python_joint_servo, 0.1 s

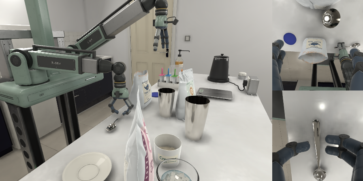R joints -22 84 58 -7 -84 11, 503 -19 17, 5 -11 -99, 98 20 2, 26, tips 0 -22 130, 12 21 131, -12 21 131. L joints -1 116 243 0 -115 91, 649 163 353, 1 0 -100, 0 -100 0, 126, tips 0 75 145, 12 -74 147, -12 -74 147. Torso joints 702. Camera 943 -656 415, -45 83 -33, 88 47 -2
right.servo_j([-0.385, 1.461, 0.058, -0.122, -1.459, 0.195])
right.gripper.move(0.026)
right.move_thumb(0.000, -0.022, 0.130)
right.move_index(0.012, 0.021, 0.131)
right.move_middle(-0.012, 0.021, 0.131)
left.servo_j([-0.012, 2.017, 0.243, -0.002, -2.011, 1.583])
left.gripper.move(0.126)
left.move_thumb(0.000, 0.075, 0.145)
left.move_index(0.012, -0.074, 0.147)
left.move_middle(-0.012, -0.074, 0.147)
torso.move(0.702)

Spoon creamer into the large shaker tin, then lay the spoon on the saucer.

right.servo_j([-0.390, 1.438, 0.058, -0.126, -1.431, 0.203])
right.move_thumb(0.000, -0.023, 0.129)
